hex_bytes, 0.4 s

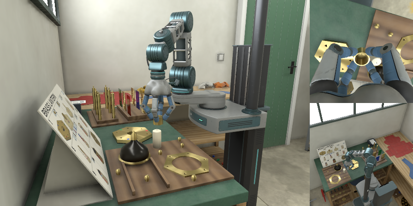R 11 274 886, 0 100 0, -24 0 -97, 36, tips 0 -26 157, 27 0 157, 0 29 157, -28 0 157. Base. Camera 394, 0 24 97, 100 1 0

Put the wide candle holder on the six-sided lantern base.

3FA6F193D800800800DEF800800800800800800800800800800800800800800800
